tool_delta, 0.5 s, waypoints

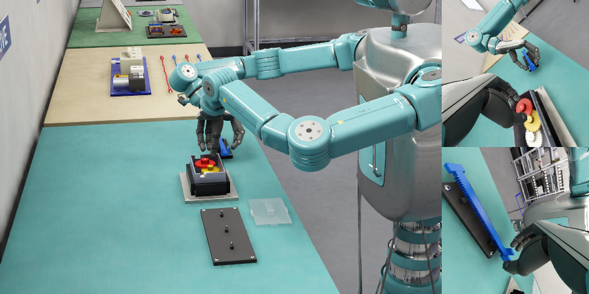R 2 691 1929, 6 88 -47, 99 0 13, 33, tips 15 23 125, 21 71 126, 4 71 125. L -36 639 1759, -3 100 -1, 36 0 -93, 28, tips 15 -25 125, 21 -68 125, 4 -70 126. Base. Camera 738, 0 34 94, 100 1 0

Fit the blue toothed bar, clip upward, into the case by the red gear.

R505500510500500500471t500510500i500488500m500490500 L520562505499502458500t500500500i500500500m500501499
